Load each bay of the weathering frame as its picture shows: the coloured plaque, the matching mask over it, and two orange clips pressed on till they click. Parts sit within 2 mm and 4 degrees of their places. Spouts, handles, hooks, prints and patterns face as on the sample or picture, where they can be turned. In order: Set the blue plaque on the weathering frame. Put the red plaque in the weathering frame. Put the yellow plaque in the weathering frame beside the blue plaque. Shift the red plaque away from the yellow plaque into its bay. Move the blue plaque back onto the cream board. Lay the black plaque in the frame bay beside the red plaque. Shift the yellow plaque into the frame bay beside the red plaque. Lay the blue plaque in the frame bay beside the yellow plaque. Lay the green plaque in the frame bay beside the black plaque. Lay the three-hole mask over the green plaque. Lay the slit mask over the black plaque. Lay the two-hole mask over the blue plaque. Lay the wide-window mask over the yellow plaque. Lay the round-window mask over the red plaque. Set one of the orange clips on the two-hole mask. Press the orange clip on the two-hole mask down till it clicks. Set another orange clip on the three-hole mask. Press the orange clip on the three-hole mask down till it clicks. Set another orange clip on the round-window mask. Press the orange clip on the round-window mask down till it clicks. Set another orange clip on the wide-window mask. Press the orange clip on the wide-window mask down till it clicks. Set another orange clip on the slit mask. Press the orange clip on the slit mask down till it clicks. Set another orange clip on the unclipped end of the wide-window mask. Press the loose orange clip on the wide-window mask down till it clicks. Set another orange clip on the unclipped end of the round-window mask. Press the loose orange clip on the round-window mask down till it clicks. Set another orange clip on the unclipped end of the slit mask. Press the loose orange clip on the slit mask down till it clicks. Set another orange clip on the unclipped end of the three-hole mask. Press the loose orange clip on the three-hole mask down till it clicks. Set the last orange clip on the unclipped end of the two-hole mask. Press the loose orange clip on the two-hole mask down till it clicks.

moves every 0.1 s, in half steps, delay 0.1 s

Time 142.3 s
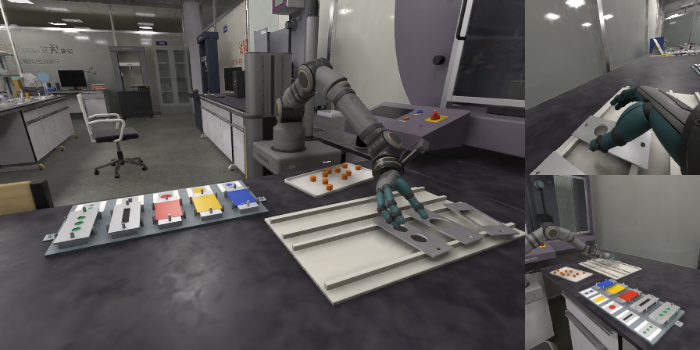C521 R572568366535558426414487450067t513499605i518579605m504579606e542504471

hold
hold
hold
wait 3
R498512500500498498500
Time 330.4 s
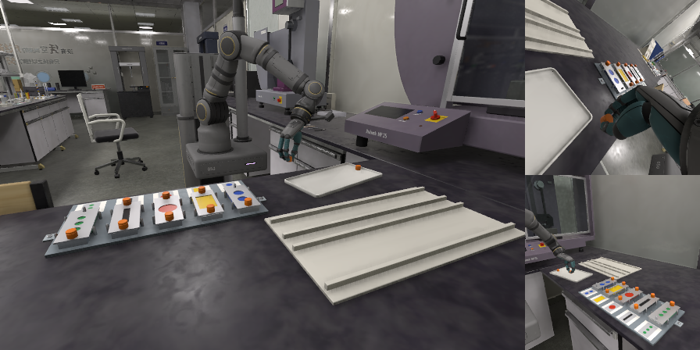C521 R518562449495600495426493433010t513528604i517551605m503549605e478480502

R362498432500512502500
R362498432500512502500
R362498432500512500500
R362500432500512500500
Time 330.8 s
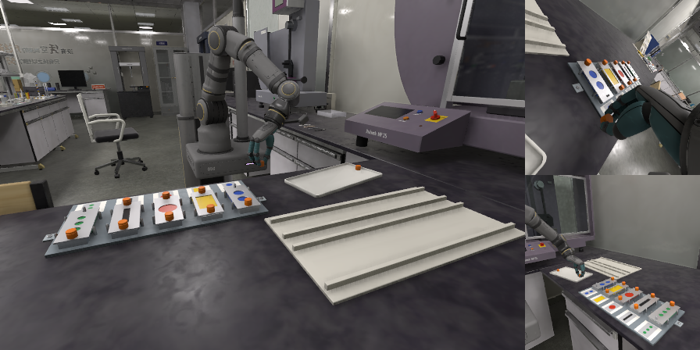C521 R497562438495600496422493438010t513528604i517551605m503549605e469476503

R362500432500512500500
R362500432500512500500
R362498432500512500500
R361498433498512500500
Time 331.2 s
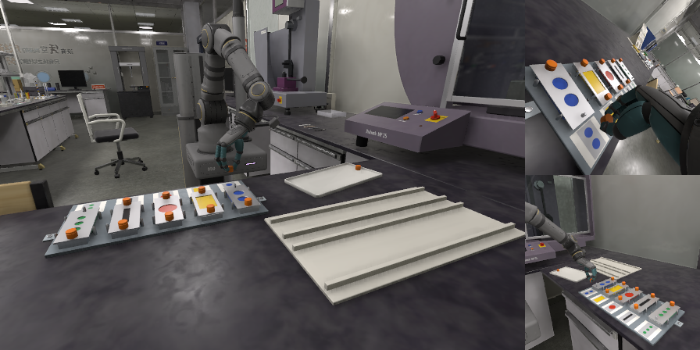C521 R475562428495600497418494443010t513528604i517551605m503549605e464475503

R362498432499512502500
R362498432499512502500
R362500432500512500500
R362500432500512500500
